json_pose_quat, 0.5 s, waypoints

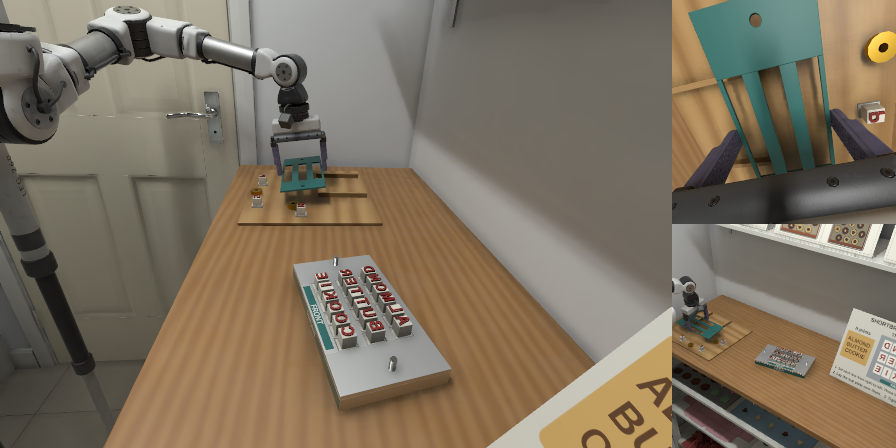R 721 179 60, 13 -2 -99, -98 16 -13, 101. Base. Camera 571 -640 329, 26 85 -45, 96 -26 5
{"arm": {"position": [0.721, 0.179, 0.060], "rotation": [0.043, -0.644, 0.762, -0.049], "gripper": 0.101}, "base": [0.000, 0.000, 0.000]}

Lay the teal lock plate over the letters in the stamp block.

{"arm": {"position": [0.716, -0.012, 0.079], "rotation": [0.027, -0.672, 0.739, -0.034], "gripper": 0.091}}
